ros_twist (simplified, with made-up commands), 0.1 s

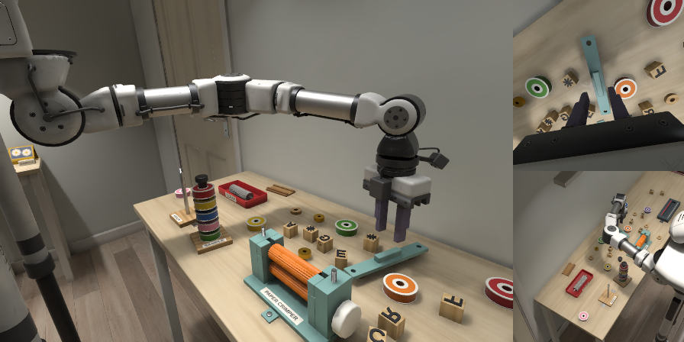R 723 -403 88, -1 0 -100, -24 -97 0, 35. Base. Camera 252 -650 389, 53 79 -32, 81 -58 -8

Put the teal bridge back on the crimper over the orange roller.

twist: {linear: {x: 0.009, y: -0.001, z: -0.008}, angular: {x: 0.00, y: 0.00, z: 0.00}}
gripper: {position: 0.035}
cmd_vel: {linear: {x: 0.000, y: 0.000}, angular: {z: 0.00}}
